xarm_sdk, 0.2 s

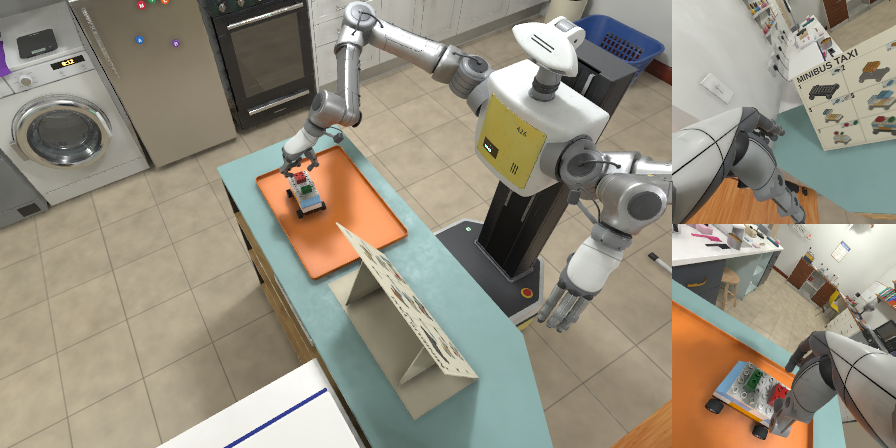R 676 -266 129, 0 -2 -100, 100 -9 0, 28, tips 15 21 122, 17 81 123, 7 48 77, -11 43 69. L 423 460 291, 0 0 -100, -91 -42 0, 104, tips 9 10 133, 25 -112 135, 6 -113 135, -11 -113 131. Base. Camera 977 633 1089, -25 -55 -79, -88 47 -5
right.set_servo_cartesian([676.2, -266.3, 128.6, -180.0, 1.3, 85.0])
right.set_gripper_position(226)
right.move_thumb(14.8, 20.8, 122.0)
right.move_index(16.7, 81.3, 123.1)
right.move_middle(6.7, 47.7, 76.9)
right.move_ring(-10.7, 42.9, 69.4)
left.set_servo_cartesian([423.0, 459.7, 290.7, -179.9, -0.3, -65.0])
left.set_gripper_position(850)
left.move_thumb(8.8, 9.9, 133.1)
left.move_index(24.9, -112.5, 134.8)
left.move_middle(6.5, -112.6, 135.3)
left.move_ring(-11.4, -113.2, 131.3)
base.move(0.0, 0.0, 0.0)

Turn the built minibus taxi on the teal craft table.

right.set_servo_cartesian([677.7, -252.6, 130.8, -180.0, 0.0, 85.8])
right.set_gripper_position(219)
right.move_thumb(14.9, 20.3, 122.1)
right.move_index(16.7, 80.3, 123.1)
right.move_middle(6.2, 47.3, 79.0)
right.move_ring(-10.7, 43.8, 71.5)
left.set_servo_cartesian([423.5, 460.0, 290.4, -179.9, -0.3, -65.0])
